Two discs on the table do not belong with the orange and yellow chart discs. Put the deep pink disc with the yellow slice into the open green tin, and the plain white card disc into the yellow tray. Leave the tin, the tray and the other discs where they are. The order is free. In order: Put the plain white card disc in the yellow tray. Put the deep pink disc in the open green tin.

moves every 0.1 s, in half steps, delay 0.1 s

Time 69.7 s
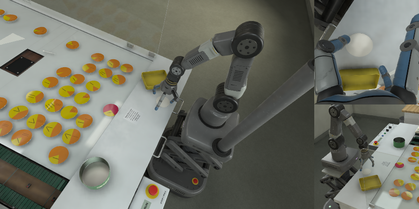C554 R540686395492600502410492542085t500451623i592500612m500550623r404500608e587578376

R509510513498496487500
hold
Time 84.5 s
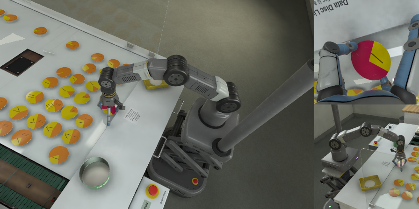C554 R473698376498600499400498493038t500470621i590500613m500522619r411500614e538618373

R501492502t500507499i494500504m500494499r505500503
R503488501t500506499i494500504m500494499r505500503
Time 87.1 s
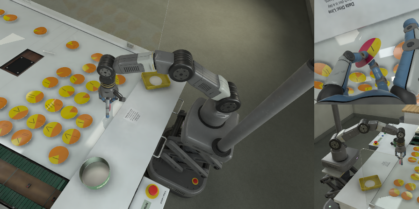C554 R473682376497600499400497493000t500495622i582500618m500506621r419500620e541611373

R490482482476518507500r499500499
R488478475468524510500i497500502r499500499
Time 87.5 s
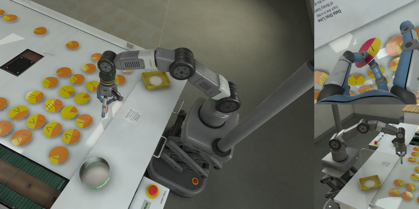C554 R471679372491598484401492507000t500495622i578500620m500506621r420500621e542610375

R485476464460530505500
R486476461458532502500
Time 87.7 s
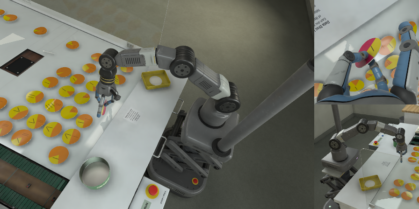C554 R469677368487595471402492519000t500495622i577500621m500506621r420500621e543609376

R485478457457532498500
R485478452456534496500
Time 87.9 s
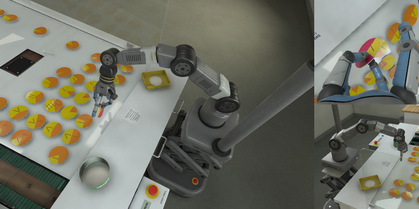C554 R467674363482589458405495531000t500495622i576500621m500506621r420500621e543609378

R485478445456536492500
R486476437452538487500t500509494i499500500m500493496
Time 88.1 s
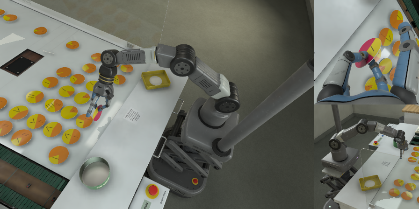C554 R465672357477582447410503543000t500495622i576500621m500506621r420500621e543609378

R487478424451542478500
R488478414450546469500
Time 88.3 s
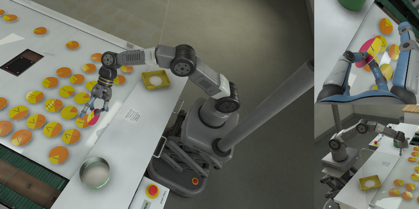C554 R463669350473573437417517554000t500495621i576500622m500506621r420500621e543609378

R491482409455548463500
R496486406462546455500
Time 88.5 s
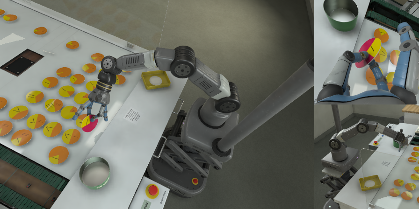C554 R461667341470563429431537562000t500496621i575500622m500506621r420500621e543609375

R504488406472546451500
R507492408482546449500
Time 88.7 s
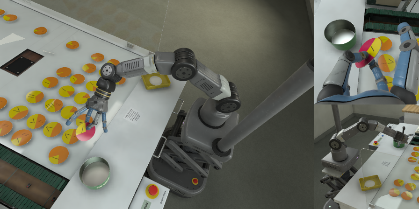C554 R460665330467558426450556566000t500496621i575500622m500506621r420500621e543609371

R511496417493544451500
R513498431501540456500
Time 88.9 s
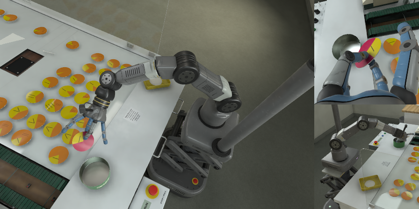C554 R461665320466559427474569568000t500496621i575500622m500506621r420500621e544607366

R516498441507538461500
R516500448511536463500
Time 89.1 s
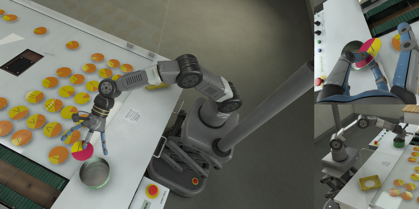C554 R462665312467566432497571570000t500496621i575500622m500506621r420500621e545607361

R516500453514536467500
R517502457519534470500
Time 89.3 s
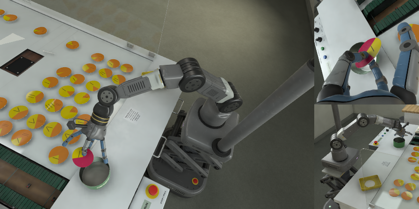C554 R464666306468573439516567572000t500496621i575500622m500506621r420500621e546606356

R519504460521534471500m500493497
R519504463524536474500
